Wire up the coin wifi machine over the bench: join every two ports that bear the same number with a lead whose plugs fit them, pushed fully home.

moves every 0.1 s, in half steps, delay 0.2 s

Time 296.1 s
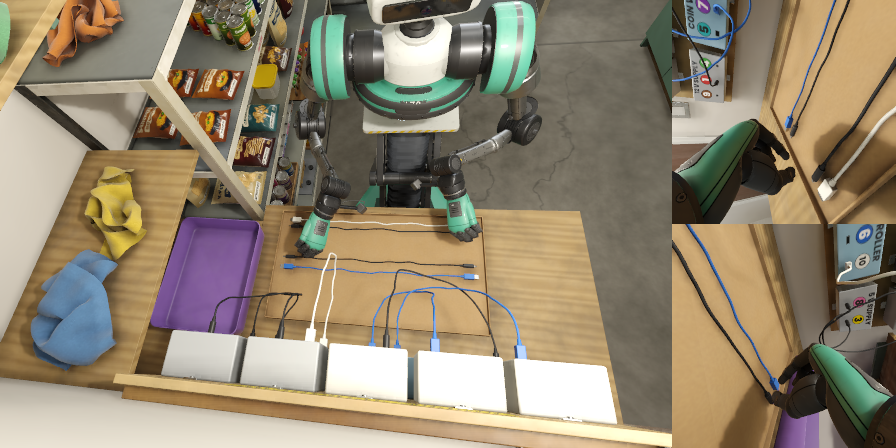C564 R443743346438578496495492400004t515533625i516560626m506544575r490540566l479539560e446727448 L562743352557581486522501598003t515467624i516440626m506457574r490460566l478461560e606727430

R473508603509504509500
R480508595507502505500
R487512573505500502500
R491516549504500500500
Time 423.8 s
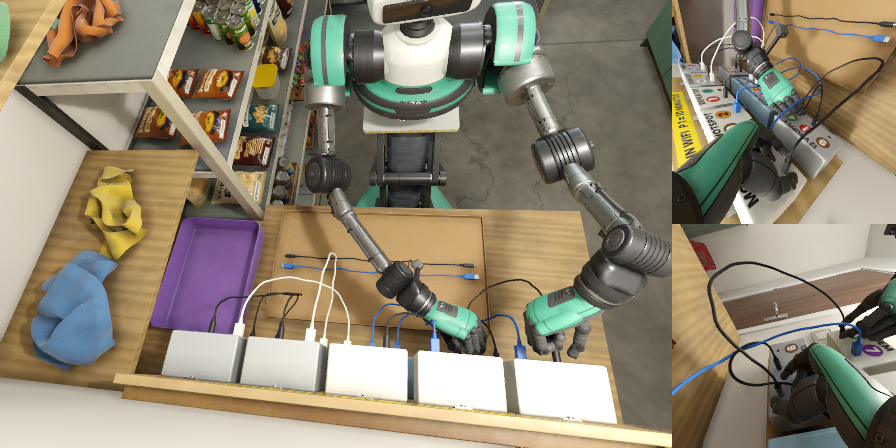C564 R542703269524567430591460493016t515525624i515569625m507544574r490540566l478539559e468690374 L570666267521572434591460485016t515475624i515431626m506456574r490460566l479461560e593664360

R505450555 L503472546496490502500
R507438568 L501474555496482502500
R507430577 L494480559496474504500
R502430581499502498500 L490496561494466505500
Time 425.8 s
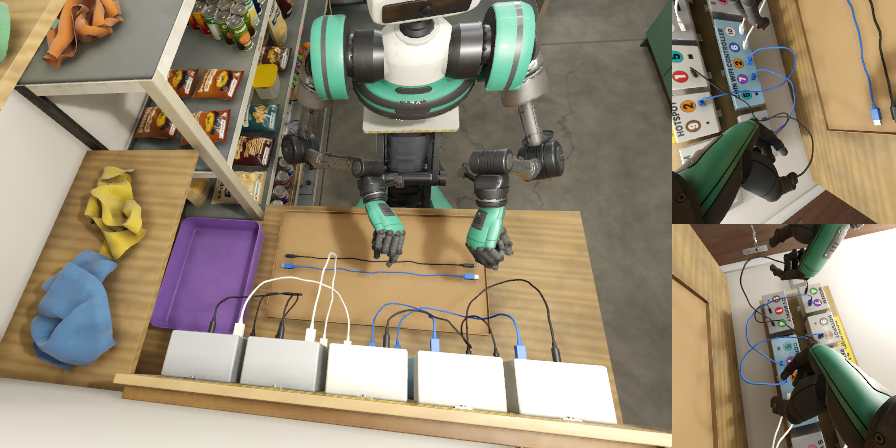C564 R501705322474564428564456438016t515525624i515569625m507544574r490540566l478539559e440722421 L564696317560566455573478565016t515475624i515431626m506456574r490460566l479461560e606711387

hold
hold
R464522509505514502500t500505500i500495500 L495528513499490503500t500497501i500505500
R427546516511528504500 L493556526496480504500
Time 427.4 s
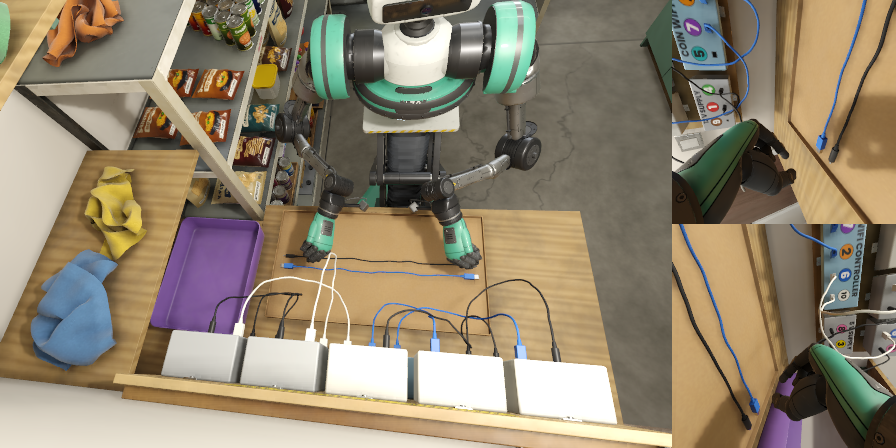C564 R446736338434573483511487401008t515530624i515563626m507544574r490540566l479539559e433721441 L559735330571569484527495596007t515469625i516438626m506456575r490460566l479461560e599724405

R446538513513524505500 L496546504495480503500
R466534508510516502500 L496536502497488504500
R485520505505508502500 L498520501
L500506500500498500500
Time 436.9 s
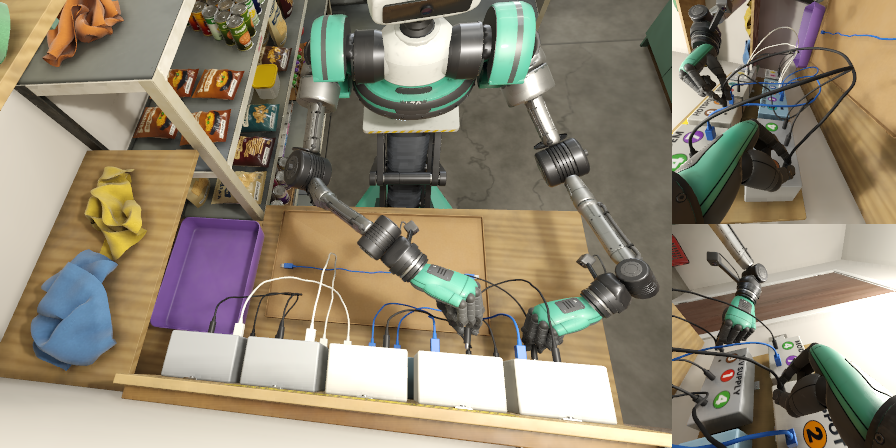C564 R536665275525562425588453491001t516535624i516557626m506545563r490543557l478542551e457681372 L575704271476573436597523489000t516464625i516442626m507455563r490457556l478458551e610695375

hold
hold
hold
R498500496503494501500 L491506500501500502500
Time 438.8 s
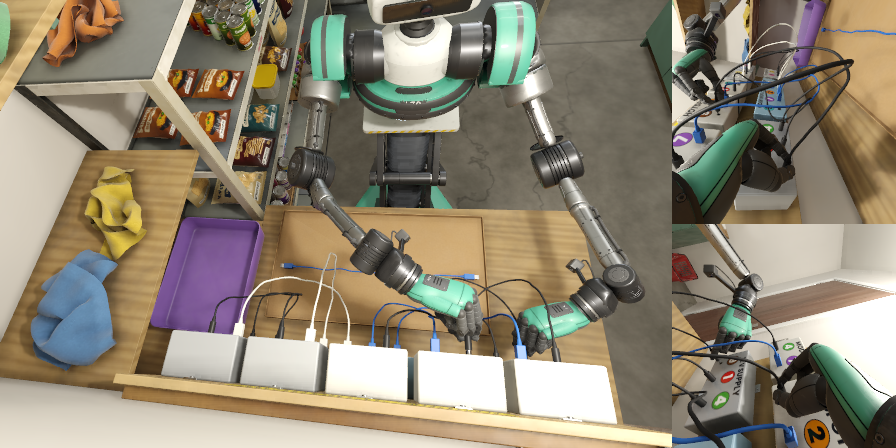C564 R535665273531563429588453497000t515535624i516557626m506544565r490542557l478542552e460678371 L571707270475573436597524489001t515464625i516442626m507455564r490458557l478459552e607697375

R499500489 L498500492t501493498
R497500490 L498500492
R496500488t500507498i501493498 L499502489i500507498
Rt499508498i501491498m500500499r500500499 Lt500492497i501508497
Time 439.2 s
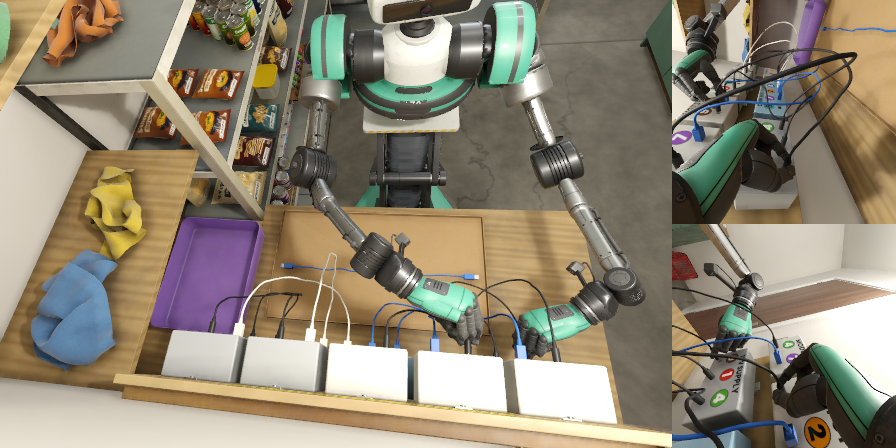C564 R535665271531563429588453497000t517535624i516557626m506544565r490542558l478541552e461678370 L571707268475573436597524489001t516464624i516442626m507455565r490458558l479459553e606695374

Rt499509498i501490497m500501498l500501499 Lt499490497i501510497m500500499r500500499l500500499
R496502493t499510497i502489496r500501498 Lt499489497i502511496m500500498
Rt499512496i502487495 L499500494t499488497i502512496r500499498
Rt499513496m500500499 Lt499487496i502513495l500499499
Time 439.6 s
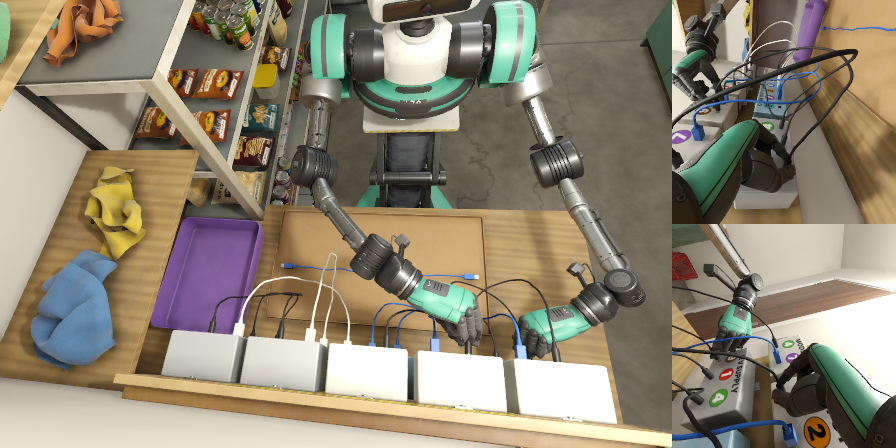C564 R535665270532563429588453498000t517536624i516557626m506545564r490542557l478541552e462677370 L571707268475573436596524489000t517464624i516442625m507455565r490458557l479459552e606695373

hold
Ri502486495 Lt499486495i502514495m500500499
R497500490t499515495i502485494 L498500492t500485494i503515494
R496498488 L497500490t499484494
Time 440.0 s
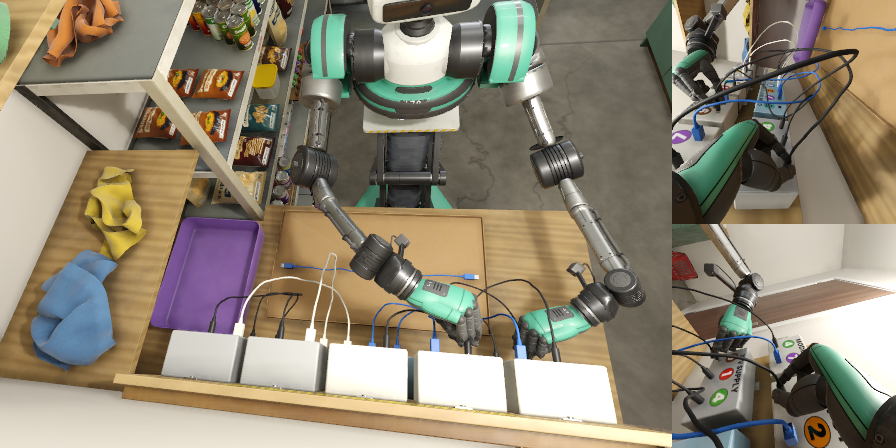C564 R535665270531563429588453498000t517536624i516557626m506545563r490543556l478542551e462677370 L571707268475573436597524489000t517464625i516443625m507455563r490457556l478458551e606694373

R495500489l500500499 Lt499485495i503516494
L500502491
R496504491 L500504491
R497504490 L498504492
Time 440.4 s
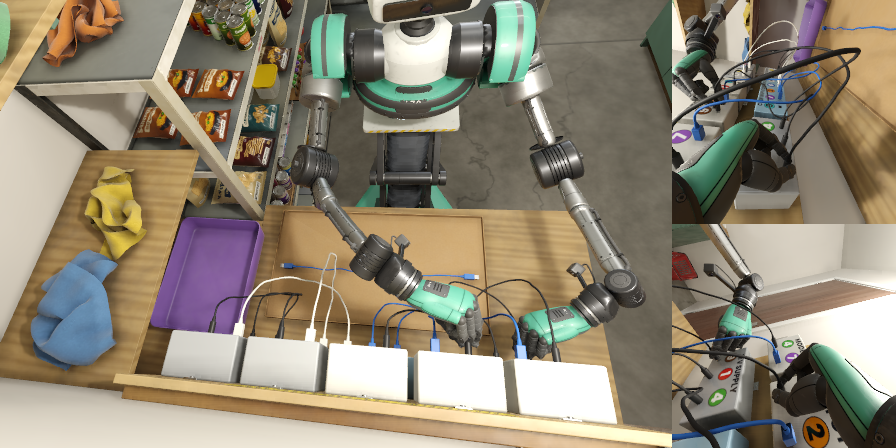C564 R535665270531563429588453498000t517536624i516556625m506545563r490543556l478542551e462677370 L571707268475573436597524489000t517463624i517443625m507455563r490457556l478458551e606694373

L496502493
R497500490
R496500491
Rt498515494
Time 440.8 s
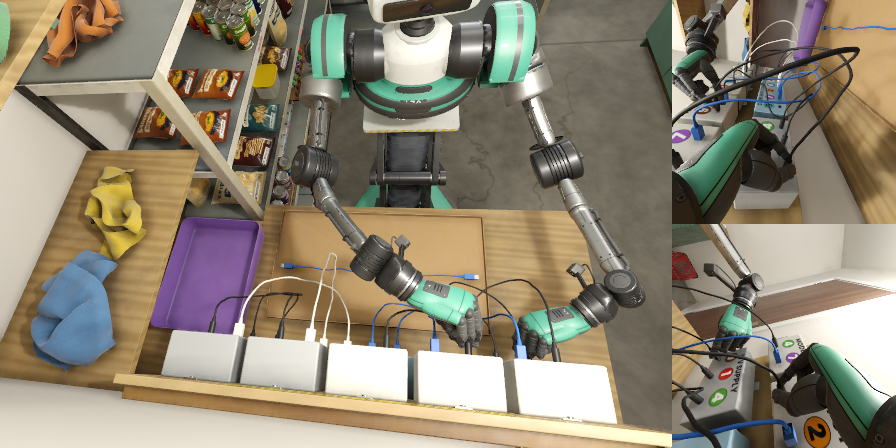C564 R535665270531563429588453498000t517536624i516556625m506545563r490543556l478542550e462677370 L571707268475573436597524489000t517464624i518443625m507455563r490457556l478458551e606694373

hold
hold
L499498494
hold
Rt497514495i503485494
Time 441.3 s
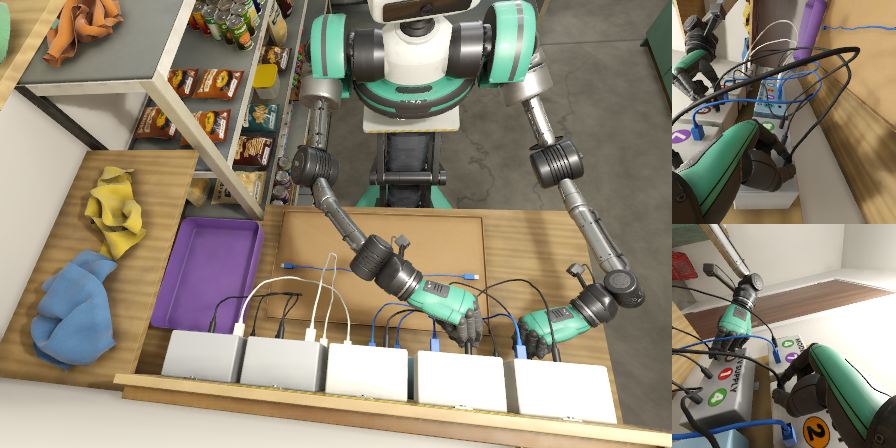C564 R535665270531563429588453498000t517536624i516556625m506545563r490543556l478542550e462677370 L571707268475573436597524489000t517464624i518443625m507455563r490457556l478458551e606694373

hold
L497502495
hold
L497502495
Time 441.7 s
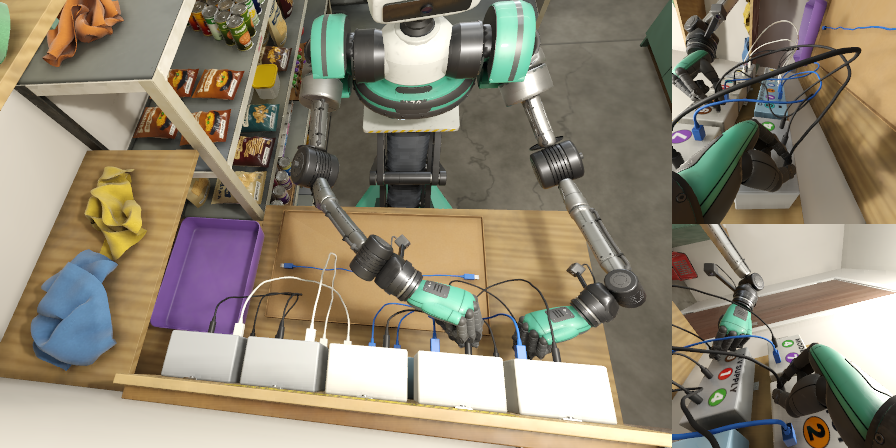C564 R535665270531563429588453498000t517536624i517556625m506545563r490543556l478542550e462677370 L571707268475573436597524489000t517464624i518443625m507455563r490457556l478458551e606694373

R496502493 L497500495
hold
hold
hold
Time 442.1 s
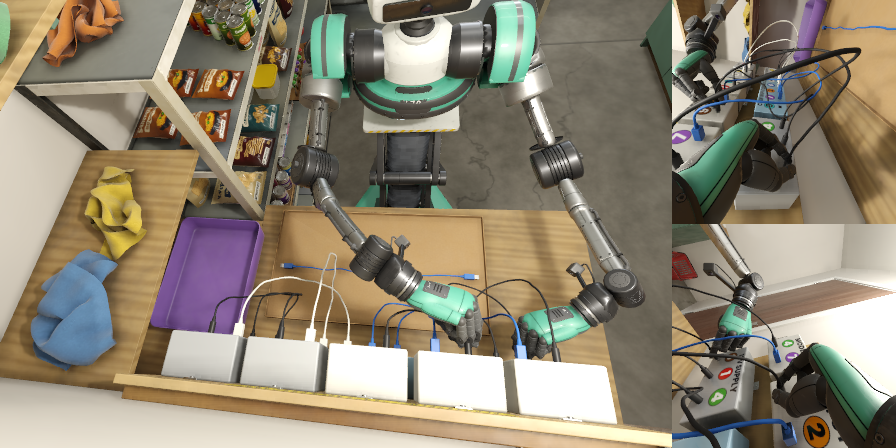C564 R535665270531563429588453498000t517536624i517556625m506545563r490543556l478542550e462677370 L571707268475573436597524489000t517464624i518443625m507455563r490457556l478458551e606694373

hold
L500500500
L500500504
hold
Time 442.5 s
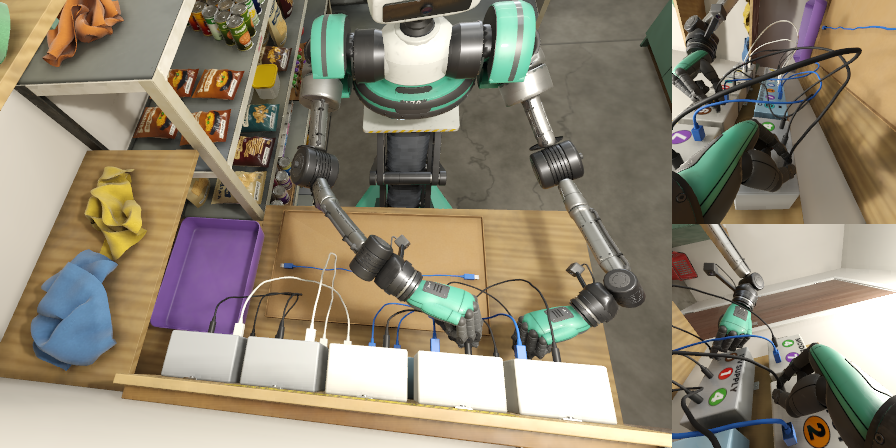C564 R535665270531563429588453498000t517536624i517556625m506545563r490543556l478542550e462677370 L570707268475573436597524489000t517464624i518443625m507455563r490457556l478458551e606694373

Lt498487496i501514495
Lt499492498i500509497
L500502496t499493498i500507497
L500502491i501508497m500500501
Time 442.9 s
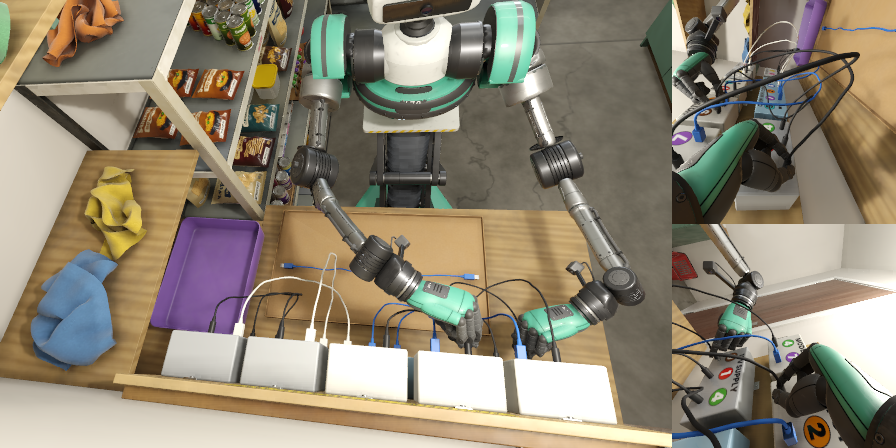C564 R535665270531563429588453498000t517536624i517556625m506545563r490543556l478542550e462677370 L571707268475573436597524489000t515464624i517443626m507455563r490457556l478458551e606695373

L499502489t500491497r500500501l500501501
L497500490t500490497i501509497
Lt500488496i501511496r499500500
Lt500487496i501512496m500500499r500500499l501500499
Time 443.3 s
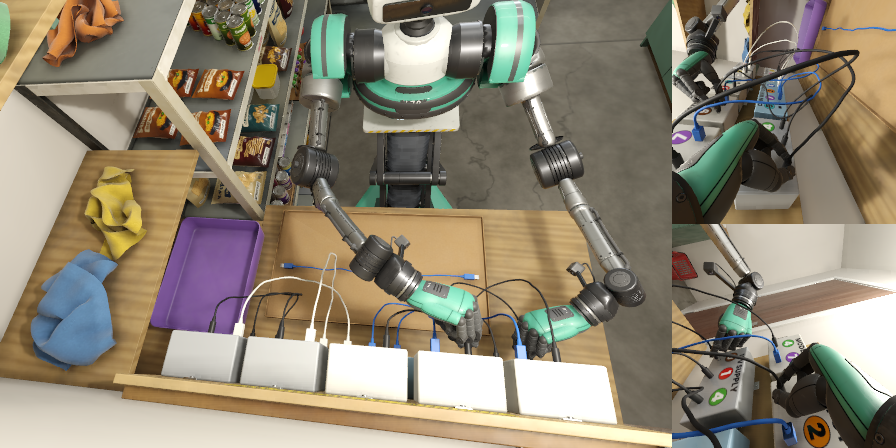C564 R535665270531563429588453498000t517536624i517556625m506545563r490543556l478542550e462677370 L571707268475573436596524489000t515464625i517443625m507455563r490457556l478458551e606695373

Lt500485495i502514495
Lt500484494i502515494
Ll500499500
L500502496
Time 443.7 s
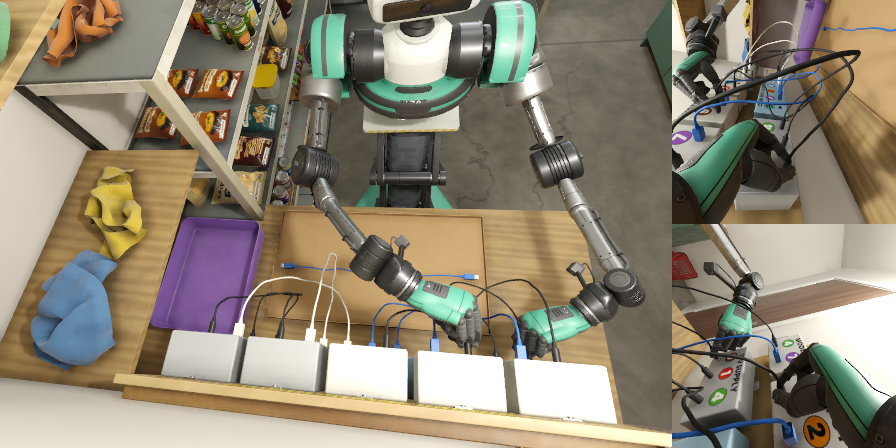C564 R535665270531563429588453497000t517536624i517556625m506545563r490543556l478542550e462677370 L571707268475573436596524489000t516464625i516443625m507455563r490457556l478459551e606694373

L501502502
L504502503
L503502505t501486496i502512496
Lt501491498i501508498
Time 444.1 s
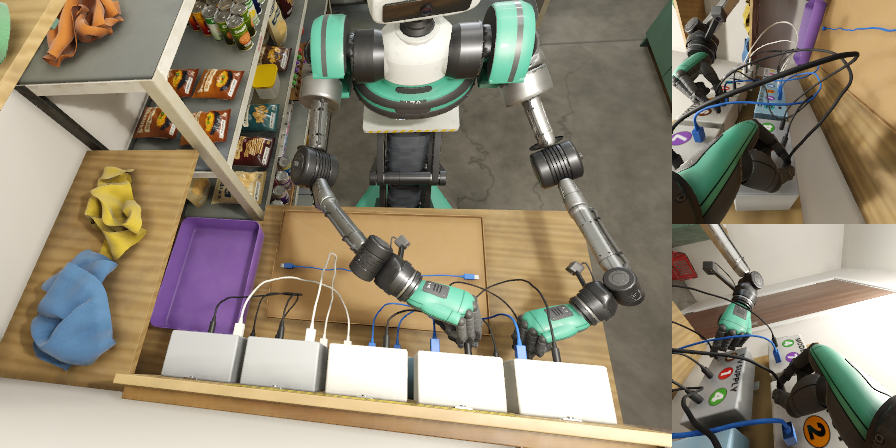C564 R535665270532563429588453498000t517536624i517556625m506545563r490543556l478542550e462677370 L571707268475572436597524489000t515464624i516443625m507455563r490457556l478458551e606695373

Lt501492498i501506498m500500501
Lr500500501l501501501
hold
hold
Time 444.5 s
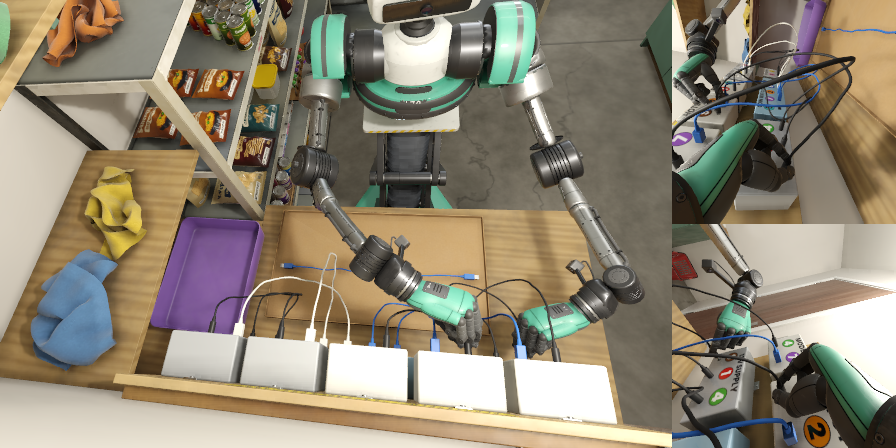C564 R535665270531563429588453498000t517536624i517556625m506545563r490543556l478542550e462677370 L571707269475572436597524489000t514464625i516442625m507455563r490457556l478458551e607696374

hold
L500502496
hold
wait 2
L499502498502496499500
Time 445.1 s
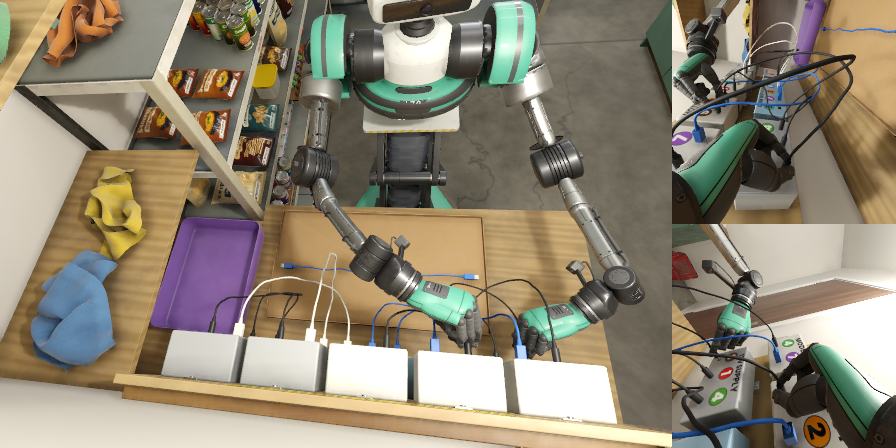C564 R535665270531563429588453498000t517536624i517556625m506545563r490543556l478542550e462677370 L571707269475572436597524489000t514464625i516442625m507455563r490457557l479459552e607696374

L498502496504492500500
L498502496504492500500
hold
L500502496
L499502494500498500500
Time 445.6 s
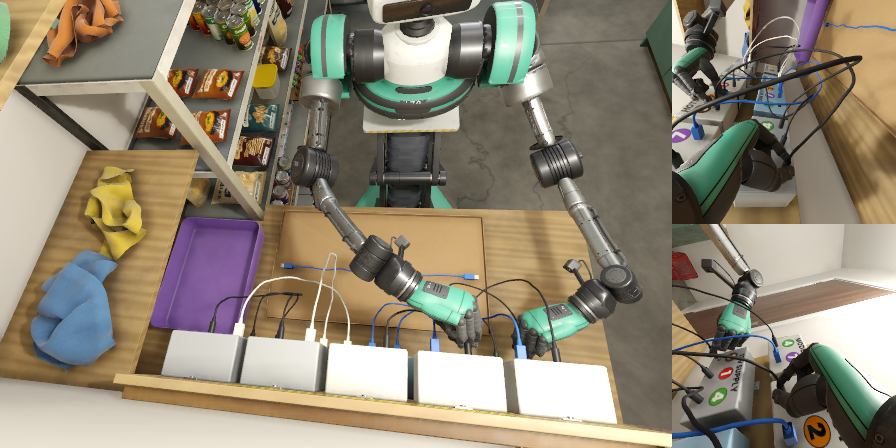C564 R535665270531563429588453498000t517536624i517556625m506545563r490543556l478542550e462677370 L571707269478574436597524494000t514464625i516442625m507455563r490457557l479459552e607696374

L498502492
L499500489
L500500487i501508498m500500501
L499500485t501490497i502509497
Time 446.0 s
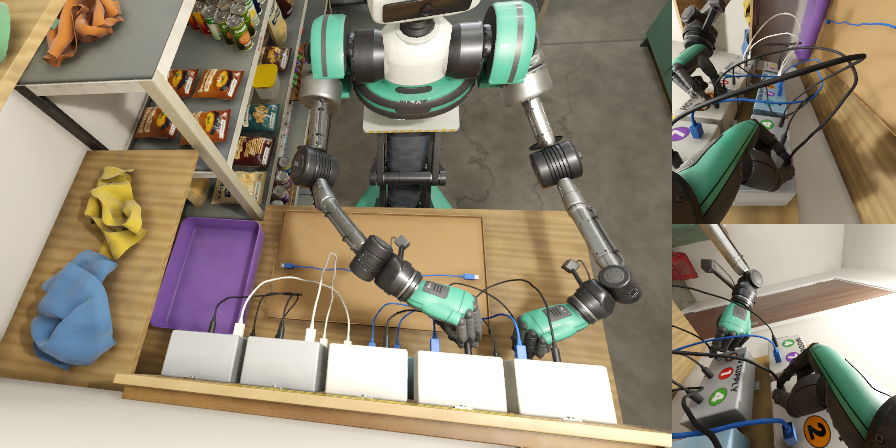C564 R535665270531563429588453498000t517536624i517556625m506545563r490543556l478542550e462677370 L571708268478574436597524495000t515464625i516442625m507455563r490457557l479459552e606696374

L498502487t500488496i502511496m499500500
Lt500487495i502512495r499500499l500499499
L501500493500500500500t499485495i501513495m500500499
Lt499484494i502515494
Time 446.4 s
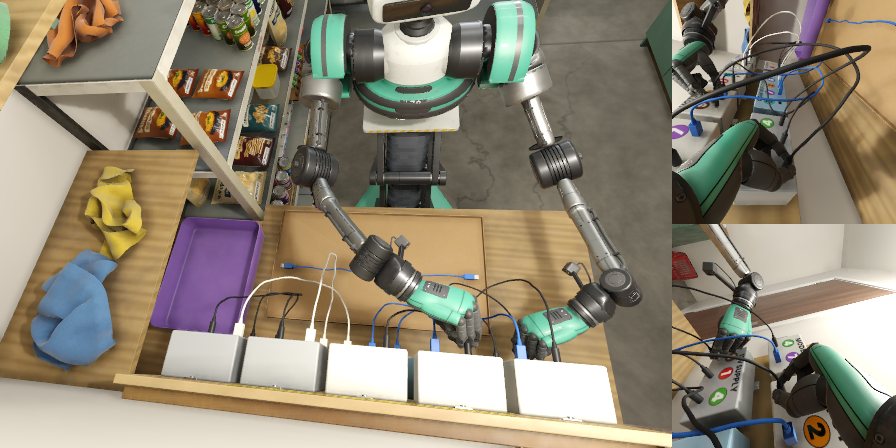C564 R535665270531563429588453497000t517536624i517556625m506545563r490543556l478542550e462677370 L571708267478574436597524495000t517464625i517443625m507455564r490457557l479459552e605695373

hold
hold
hold
L500500496504502500500
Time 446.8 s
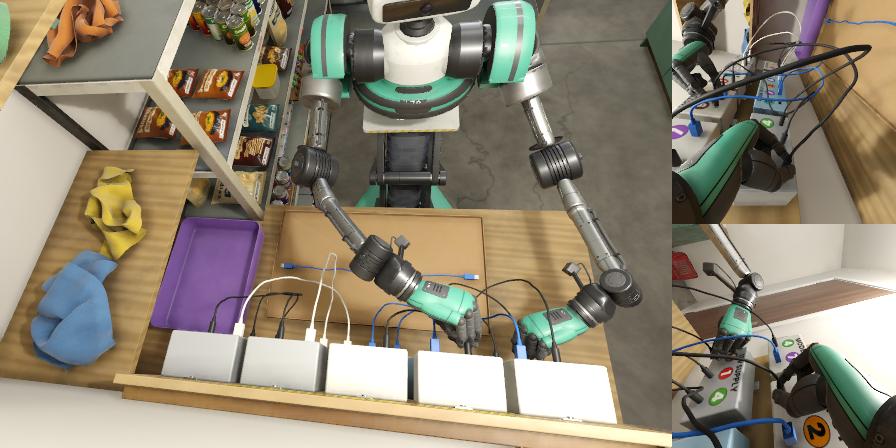C564 R535665270531563429588453497000t517536624i517556625m506545563r490543556l478542550e462677370 L571708267478574437597524495000t517463624i517443625m507455563r489457556l478458551e605695373

L500500496509504500500t499484494i502516494
L502498495509506500500
L502498495509506500500
L501500493
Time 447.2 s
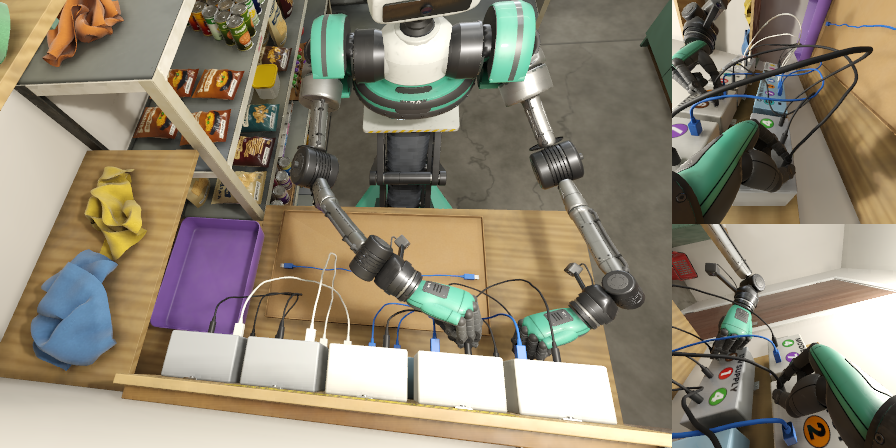C564 R535665270531563429588453497000t517536624i517556625m506545563r490543556l478542550e462677370 L571708267477576439597524494000t517463624i517443625m507455563r489457556l478458551e605693372

L498500492
L498500492
L499500489
hold
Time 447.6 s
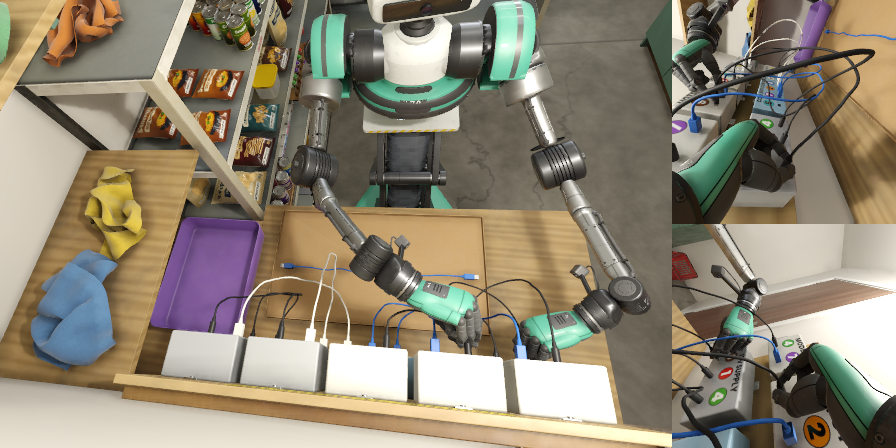C564 R535665270531563429588453497000t517536624i517556625m506545563r490543556l478542550e462677370 L571707267476578443597524492000t517463624i517443625m507455563r489457556l478458551e604690369

hold
L498500492
hold
hold
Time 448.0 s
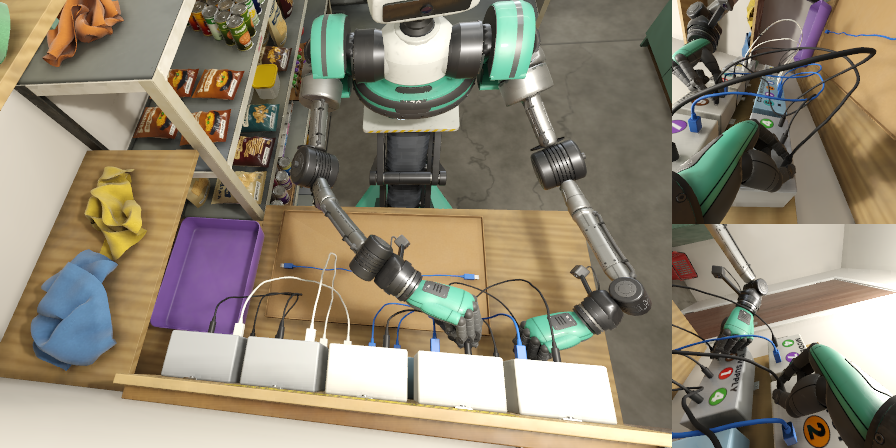C564 R535665270531563429588453497000t517536624i517556625m506545563r490543556l478542550e462677370 L571707266476579443597524492000t517463624i517443625m507455563r489457556l478458551e604689369

L500500496
L499502498
hold
hold
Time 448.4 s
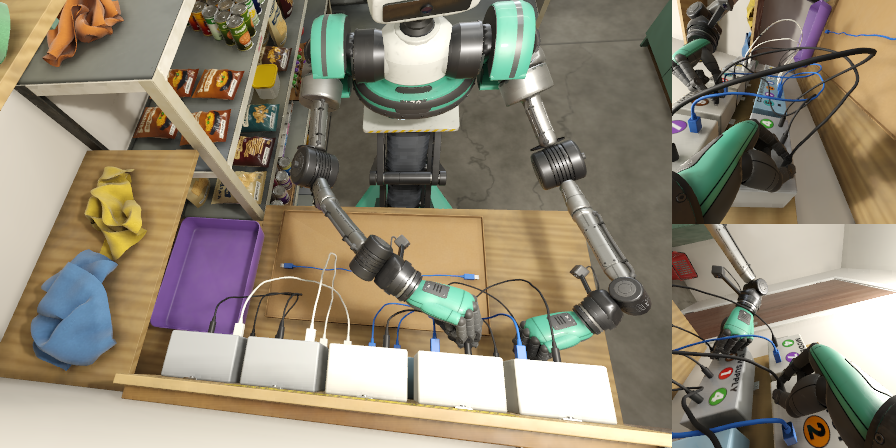C564 R535665270531563429588453497000t517536624i517556625m506545563r490543556l478542550e462677370 L571707267476578443597524492000t517463624i517443625m507455563r489457556l478458551e604689369

hold
L499502494
hold
L498502492
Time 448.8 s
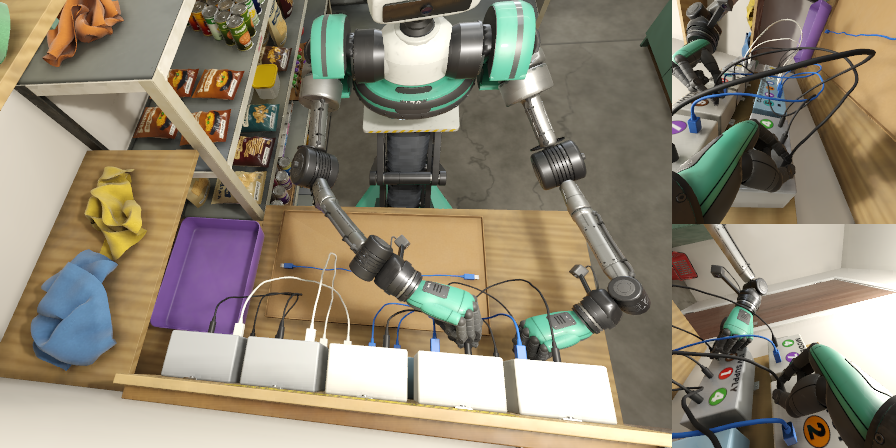C564 R535665270531563429588453497000t517536624i517556625m506545563r490543556l478542550e462677370 L571707267476578443597524492000t517463624i517443625m507455563r489457556l478458551e604690370

L499502489
L499500489
hold
L497500490t497484494i502517493
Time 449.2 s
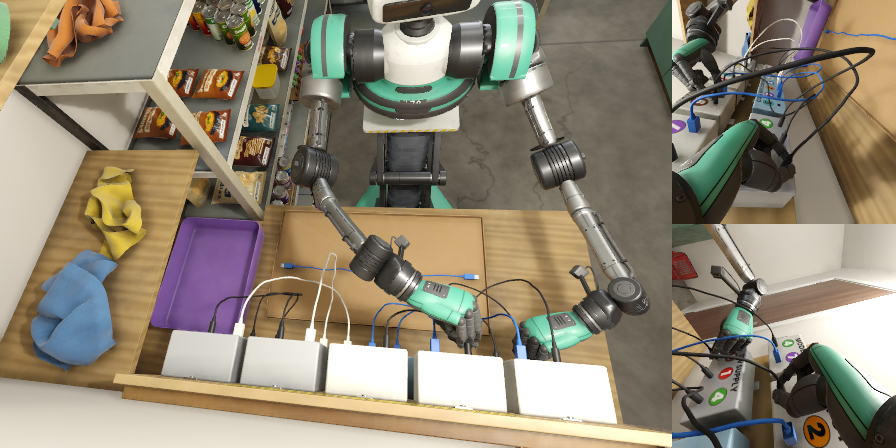C564 R535665270531563429588453497000t517536624i517556625m506545563r490543556l478542550e462677370 L571708266476579443597524492000t517463624i517443625m507455563r489457556l478458551e604689369

hold
hold
L500500491
hold
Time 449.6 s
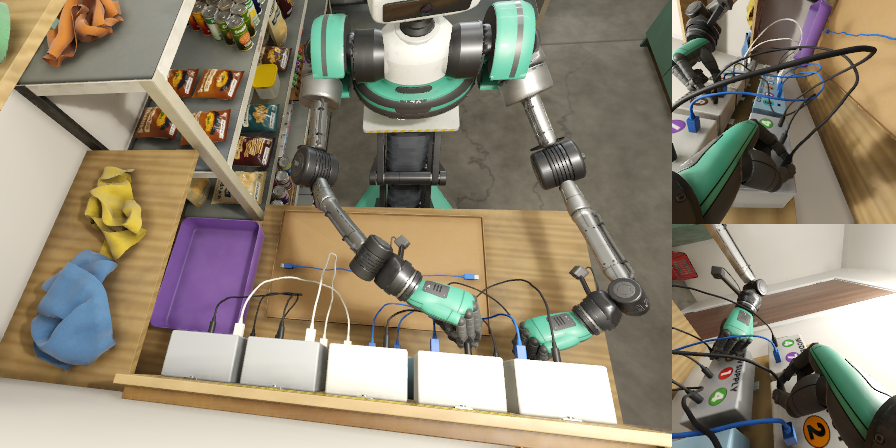C564 R535665270531563429588453497000t517536624i517556625m506545563r490543556l478542550e462677370 L570708266476579443597524492000t517463624i516443625m507455563r489457556l478458551e603689369

hold
L500500496
L502500499t497485495i503515494
L501500502
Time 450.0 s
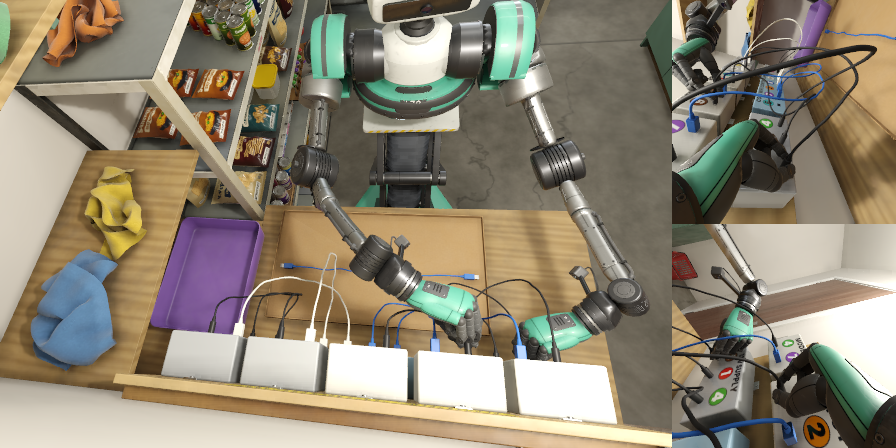C564 R535665270531563429588453497000t517536624i517556625m506545563r490543556l478542550e462677370 L570708266476579443597524492000t517463624i516444625m507455563r489457556l478458551e603689369

hold
L500502500t499486495i501514495
L499502498
hold
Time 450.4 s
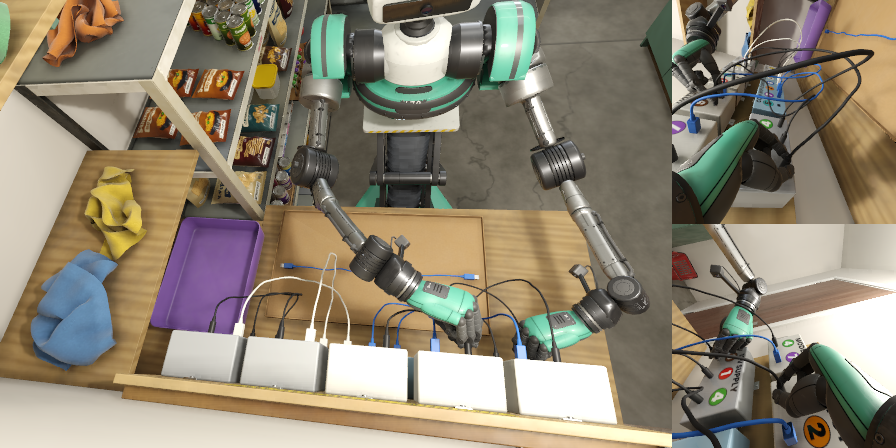C564 R535665270531563429588453497000t517536624i517556625m506545563r490543556l478542550e462677370 L571708267476578443597524492000t515462624i518444625m507455563r489457556l478458551e604690370

Lt501489496i502513495
Lt501487496i502514495
hold
hold
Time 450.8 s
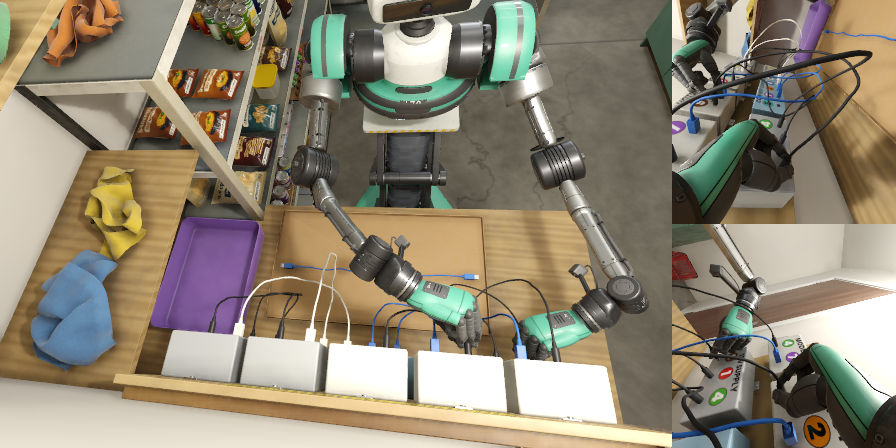C564 R535665270531563429588453497000t517536624i517556625m506545563r490543556l478542550e462677370 L571708267476578443597524492000t514462624i516444625m507455563r489457556l478458551e604691370

hold
hold
L499500498504496498500
L499502498506494499500
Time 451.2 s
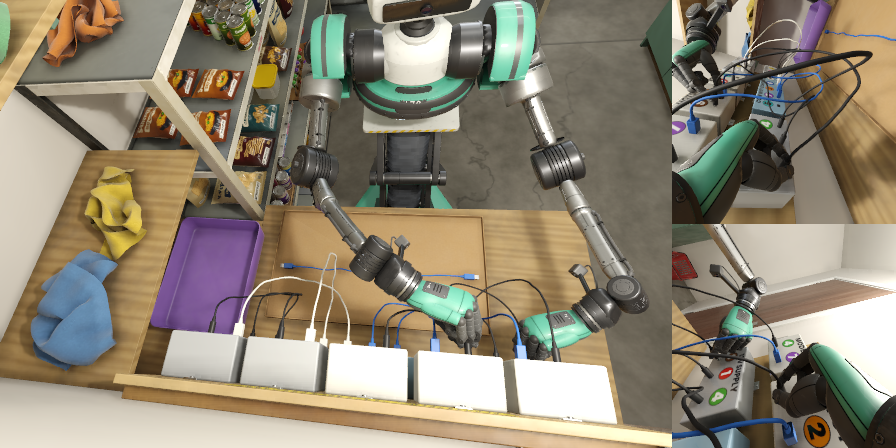C564 R535665270531563429588453497000t517536624i517556625m506545563r490543556l478542550e462677370 L571708267476578443597524492000t514463624i516444625m507455563r489457556l478458551e604691370

L498502496508492498500
L500502496509492500500t502491497i502509497
Lt502495498i501505498
L500502496t502494498i501506498m500500501r500500501l500501501
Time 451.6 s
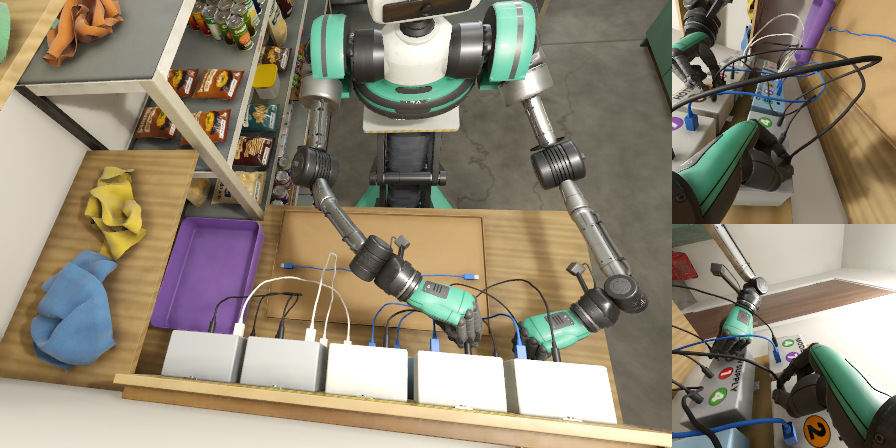C564 R535665270531563429588453497000t517536624i517556625m506545563r490543556l478542550e462677370 L570708267479581445597523498000t514462624i516444625m507455563r489457556l478458551e604691370

Lt501495499i500505498
L499502494l501501501
Lt501494498i501506498m500500501
L500500496t501492498i501507498
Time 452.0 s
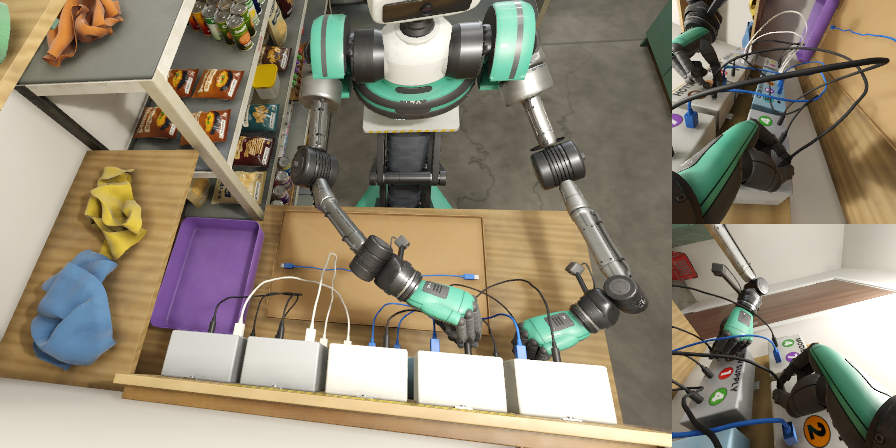C564 R535665270531563429588453498000t517536624i517556625m506545563r490543556l478542550e462677370 L571708267479582446597524499000t515463624i516444625m507455564r490457557l478459552e604690370

Lt501495499i501504499
Li500503499
Lt500497499
Lt500501500i499498501m499501510r500503509l500502508
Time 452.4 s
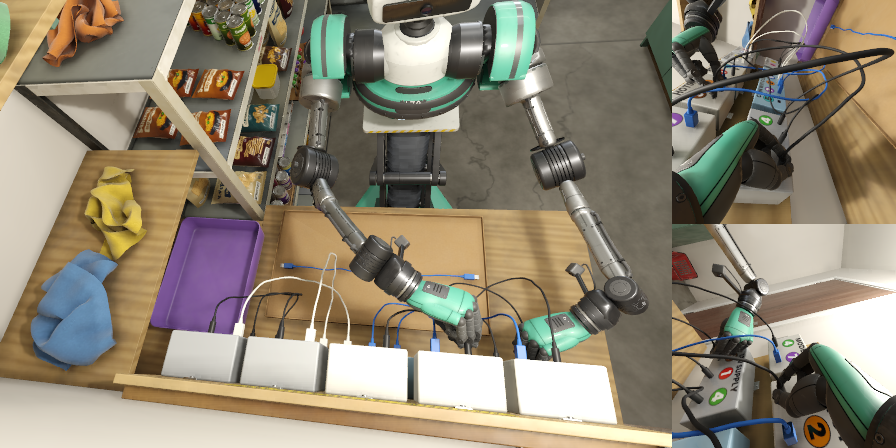C564 R535665270531563429588453498000t517536624i517556625m506545563r490543556l478542550e462677370 L571708266479582446597524499000t515460624i517447624m507455565r490457557l478459552e604690369

Lt500497499i500502500m499501508r500502507l500502506
Lt500496499i500503499m500500503r500501503l500500502
Lm500500497r500500497l501499498
Lt500496499i500504499r500500497
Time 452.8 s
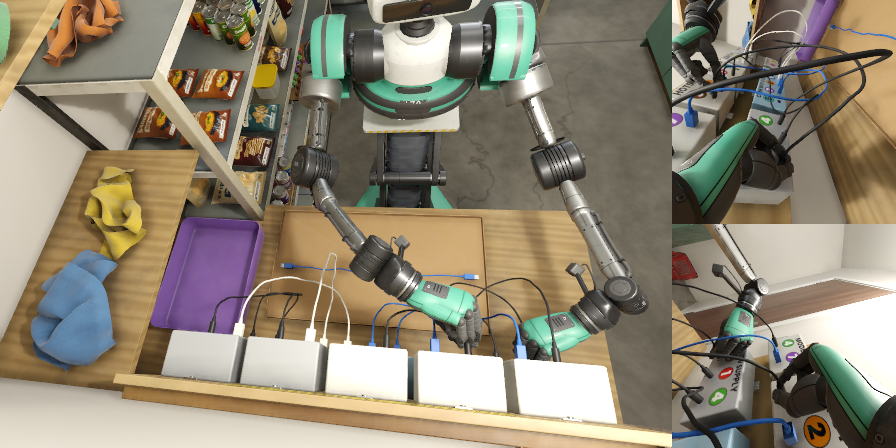C564 R535665270531563429588453497000t517536624i517556625m506545563r490543556l478542550e462677370 L571708266479582446597524499000t515460624i516446625m506457572r490459564l478461558e604690369

Lt500501500i500499500m500500504r500501504l501501503
L499502498t500497499i500503499m500500503r500500503l500500503
L499504498i501504499m500500499r500499500l500499500
L499506498r500500497l501500497
